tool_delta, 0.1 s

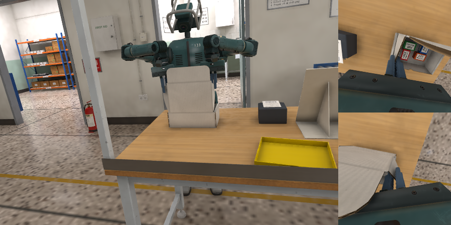R -41 220 1145, 3 100 -8, -99 3 -11, 8. L 193 222 1119, -1 100 -7, -96 1 29, 3. Base. Camera 414, -3 28 96, 99 11 0

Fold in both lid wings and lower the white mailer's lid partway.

R488485510495512526498 L489514509503512473502 B500500500
